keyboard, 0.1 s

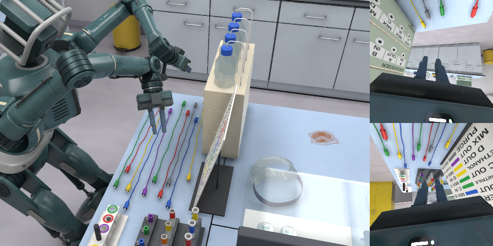R -82 862 1014, 16 73 -66, 97 1 25, 19. L 3 864 1387, 44 73 53, -76 -1 65, 20. Base. Camera 1048, 0 64 77, 100 0 0

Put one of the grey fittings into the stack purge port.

R> d2 f7 s10 e4 L> d4 f7 s2 q4
